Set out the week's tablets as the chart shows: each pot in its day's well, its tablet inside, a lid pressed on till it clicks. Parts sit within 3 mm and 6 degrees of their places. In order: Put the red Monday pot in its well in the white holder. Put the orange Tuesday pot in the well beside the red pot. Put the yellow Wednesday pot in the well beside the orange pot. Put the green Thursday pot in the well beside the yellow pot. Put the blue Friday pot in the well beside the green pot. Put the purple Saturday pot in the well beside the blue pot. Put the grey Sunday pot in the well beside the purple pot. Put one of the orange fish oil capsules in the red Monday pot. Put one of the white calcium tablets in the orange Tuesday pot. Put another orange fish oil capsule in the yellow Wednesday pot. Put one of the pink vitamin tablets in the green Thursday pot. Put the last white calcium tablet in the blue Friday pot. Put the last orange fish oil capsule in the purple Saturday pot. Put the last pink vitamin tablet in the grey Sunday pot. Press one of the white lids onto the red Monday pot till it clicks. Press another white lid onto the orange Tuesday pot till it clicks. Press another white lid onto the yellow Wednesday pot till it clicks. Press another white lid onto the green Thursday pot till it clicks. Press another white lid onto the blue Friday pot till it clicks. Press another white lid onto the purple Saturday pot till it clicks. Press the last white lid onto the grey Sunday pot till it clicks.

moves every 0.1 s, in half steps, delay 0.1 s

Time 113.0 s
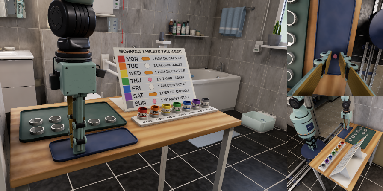C517 R457582387500600500551500414027e485385366

hold
hold
hold
hold
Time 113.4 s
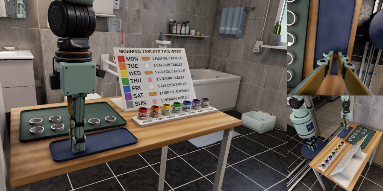C517 R457582387500600500551500414013e485385366

hold
R500496500500500500496
R501480502
R507460505
R525440521
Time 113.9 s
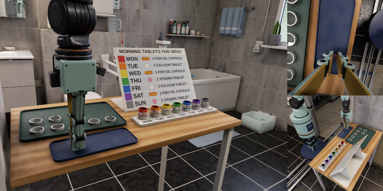C517 R458578388500600500551500414013e488382364

R546434540
R567444556
R579464567
R584482573
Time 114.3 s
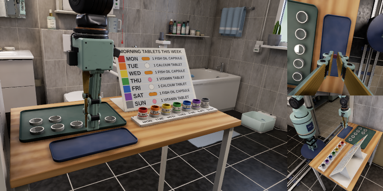C517 R470567398499600500551500414013e503373367

R587490574
R587498574
R588500575
R588502575
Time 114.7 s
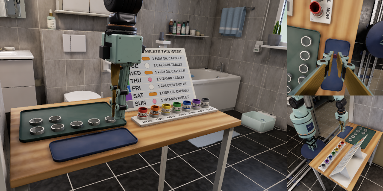C517 R488565414498600499551500414013e517372378

R588502575
R587502574
R587502574
R587502574
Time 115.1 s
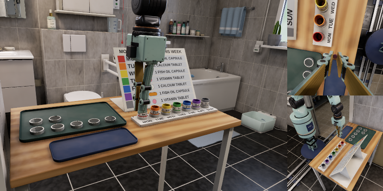C517 R506565429498600499551500414013e530373388

R588502575
R588500575
R588502575
R588502575
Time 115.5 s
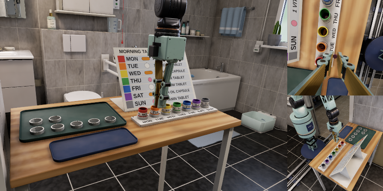C517 R525565445498600499551500414013e543375396

R588502575
R588502575
R588502575
R588502575
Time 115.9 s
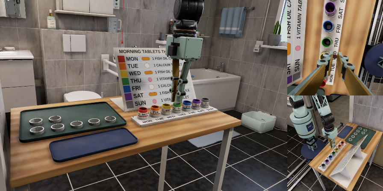C517 R543565461499600499551500414013e556379403

R587502574
R588502575
R588504575
R587506574
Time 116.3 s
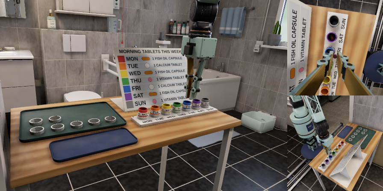C517 R561565476499600499551499414013e569384410

R583510572
R574512561
R560518551
R538520534
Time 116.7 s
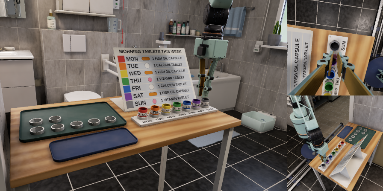C517 R577567489499600499551499414013e578390417

R520520518
R506512508
R503504503
hold
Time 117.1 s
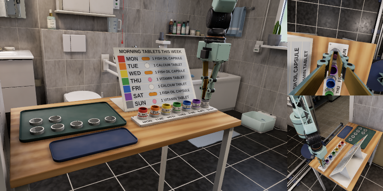C517 R580570491500600500551500414013e580393419

hold
R498500501500500500511
hold
hold
hold
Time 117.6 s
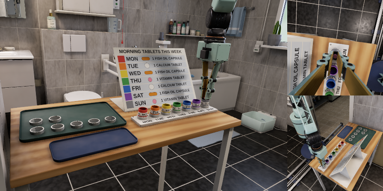C517 R579570492500600500551500414024e579393419

hold
hold
hold
hold
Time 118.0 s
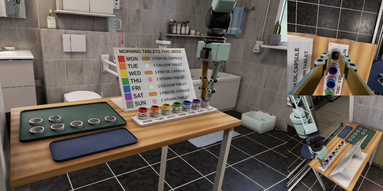C517 R579570492500600500551500414024e579393419

R489488493
R472476484500500500531
R440474471
R416482461
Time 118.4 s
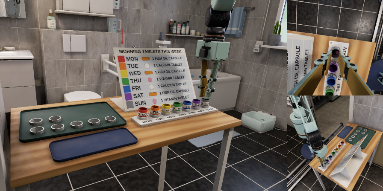C517 R575567490500600501551501414024e576389415

R401492452
R398494452
R397498450
R397500450
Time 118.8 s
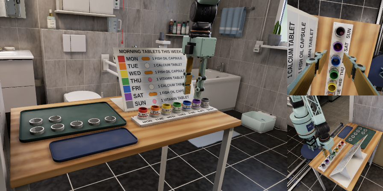C517 R555565480501600501550500414055e561384410

R397498450
R395500452
R397500450
R397500450
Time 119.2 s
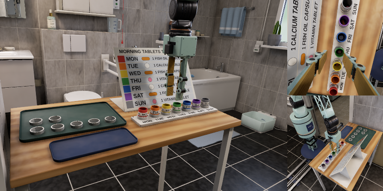C517 R533565469501600501550500414055e547382404

R397500450
R397502450
R397500453
R397500453
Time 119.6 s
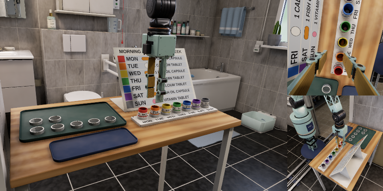C517 R511565459501600501550500414055e533381398

R397502450
R397506450
R398514452
R403524455
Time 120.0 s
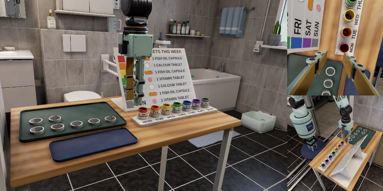C517 R489566448501600501550500414055e518382392

R421536464
R443544475
R467540485
R488532495
